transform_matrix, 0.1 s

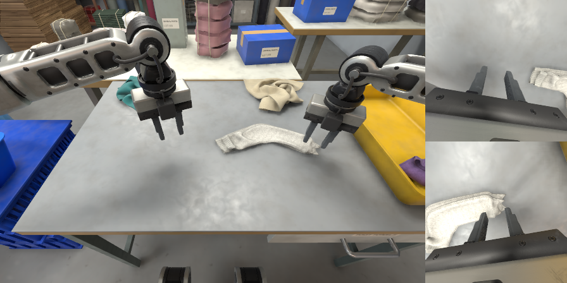R 450 -282 784, 0 0 -100, -47 -88 0, 36. L 436 104 832, 0 0 -100, 39 -92 0, 36. Base. Head 0 49. Camera 118 0 1157, 66 0 -75, 0 -100 0
right matrix: 0.880 -0.474 0.000 0.450 -0.474 -0.880 0.000 -0.282 0.000 0.000 -1.000 0.784; gripper: 0.036
left matrix: 0.922 0.388 -0.002 0.436 0.388 -0.922 -0.005 0.104 -0.004 0.003 -1.000 0.832; gripper: 0.036
base: 0.000 0.000 0.000
head: 0.000 0.850

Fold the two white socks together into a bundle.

right matrix: 0.880 -0.474 0.015 0.460 -0.474 -0.880 0.032 -0.269 -0.002 -0.035 -0.999 0.772; gripper: 0.038
left matrix: 0.922 0.388 -0.004 0.436 0.388 -0.922 -0.003 0.105 -0.005 0.001 -1.000 0.832
head: -0.001 0.853
